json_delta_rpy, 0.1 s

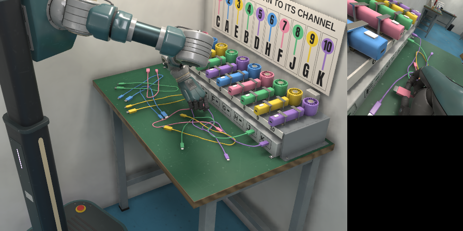R 449 -326 24, 24 -7 -97, -32 -95 -1, 3, tips 16 34 106, 18 60 107, 7 46 62, -10 43 56, -22 42 51. Base. Camera -658 -1131 892, 64 54 -55, 65 -76 0

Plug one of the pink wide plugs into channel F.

{"arm": {"position": {"x": 0.9, "y": -0.3, "z": -0.4}, "grip": 0.00}}
